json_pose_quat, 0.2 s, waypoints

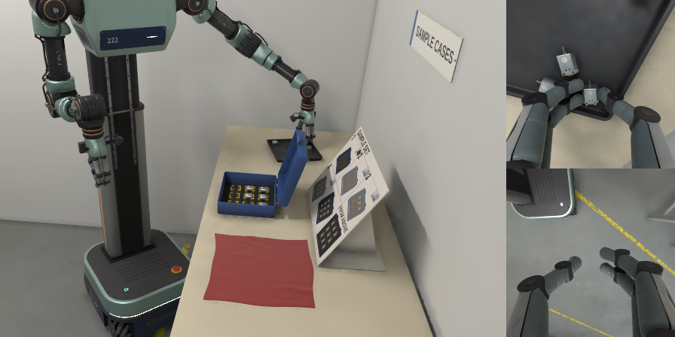R 355 -236 127, 0 0 -100, 100 1 0, 23, tips 0 -21 145, 12 20 147, -12 20 147. L 288 676 22, 1 0 -100, -99 14 -1, 17, tips 0 18 146, 12 -17 147, -12 -16 147. Base. Camera 1599 -595 845, -70 54 -47, 58 81 5
{"right": {"position": [0.355, -0.236, 0.127], "rotation": [0.001, -0.705, -0.709, 0.000], "gripper": 0.023, "thumb": [0.000, -0.021, 0.145], "index": [0.012, 0.020, 0.147], "middle": [-0.012, 0.020, 0.147]}, "left": {"position": [0.288, 0.676, 0.022], "rotation": [0.001, -0.654, 0.756, -0.003], "gripper": 0.017, "thumb": [0.000, 0.018, 0.146], "index": [0.012, -0.017, 0.147], "middle": [-0.012, -0.016, 0.147]}, "base": [0.000, 0.000, 0.000]}

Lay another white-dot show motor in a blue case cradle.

{"right": {"position": [0.354, -0.236, 0.127], "thumb": [0.000, -0.021, 0.146]}, "left": {"position": [0.287, 0.676, 0.022], "rotation": [-0.002, -0.654, 0.756, -0.003], "gripper": 0.002, "thumb": [0.000, 0.011, 0.143], "index": [0.012, -0.012, 0.145], "middle": [-0.012, -0.011, 0.145]}}
